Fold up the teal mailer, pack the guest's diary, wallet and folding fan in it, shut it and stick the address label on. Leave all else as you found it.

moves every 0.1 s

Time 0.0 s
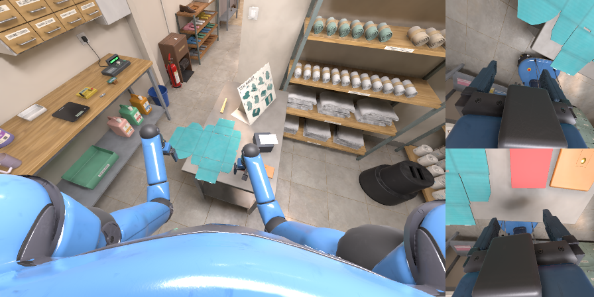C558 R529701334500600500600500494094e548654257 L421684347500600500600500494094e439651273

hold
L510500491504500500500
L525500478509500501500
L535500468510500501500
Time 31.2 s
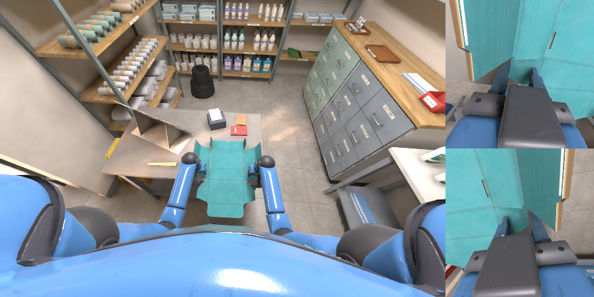C558 R544715337492598516599509496044e553655247 L465715341510598515599491496045e446655253

R493495501500500501500 L508496500
R495488501 L506489500500500498500
R493483500 L508483500
R490480500 L511480499
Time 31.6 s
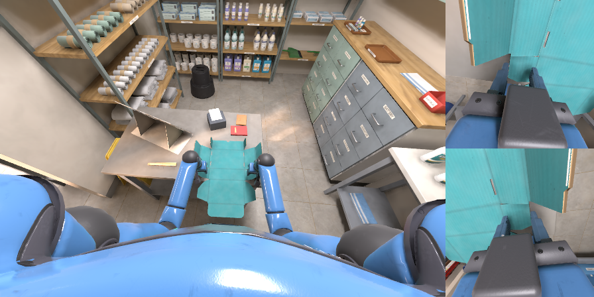C558 R542709337492598516600508496045e552655247 L467710340509598515600491496046e447655253

R486482501 L514481499
R485486501 L515485500
R489492501 L512492500
R495499501 L505498501
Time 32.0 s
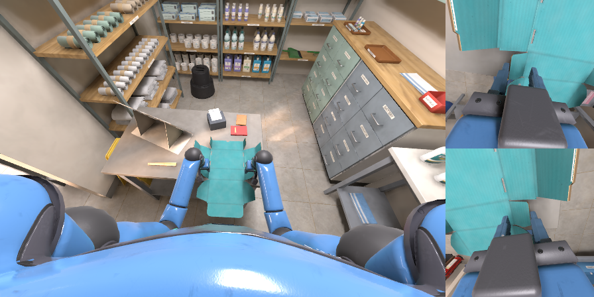C558 R538704337492598516600509496044e552655249 L471704340510598515599491496045e447655254

R505506501 L494505501
R513510500500500502500 L485509501
R517508498500500504500 L482508500500500497500
R517504499501500505500 L483504500500500495500
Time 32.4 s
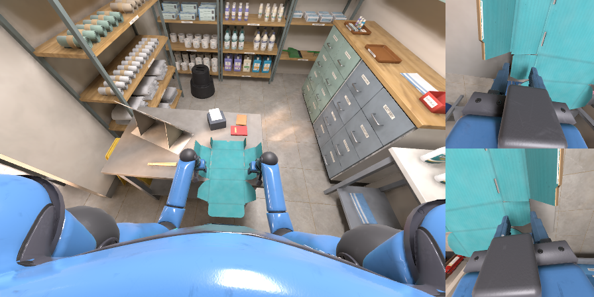C558 R543707336489598516599512496044e553655247 L467707340513598515599488496044e447655253

R511502499501501504500 L490502500500500496500
hold
R501500500500500500500
L499500500
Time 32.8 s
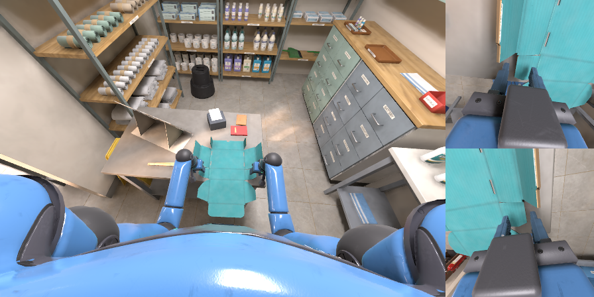C558 R546707336485597517599516495044e553655247 L464708341516598515599484496044e446655252

R500501501 L500501500
R499507502500500503500 L502507501500500497500
R499513503500499505500 L505513502500500495500
R497514503500499504500 L507511502500499496500
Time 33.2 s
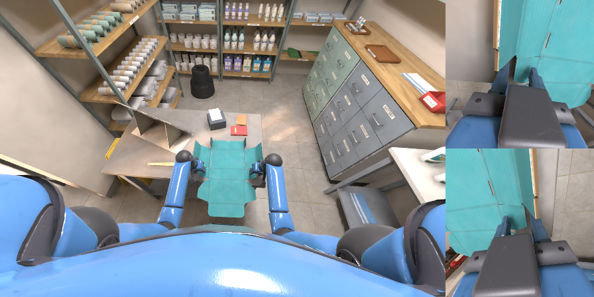C558 R545711337481597516598520496044e553655248 L465711341520597515598480496044e446655253

R495512502 L508507501
R493507500 L508503499
R492502500 L508500499
R493498500 L507498499
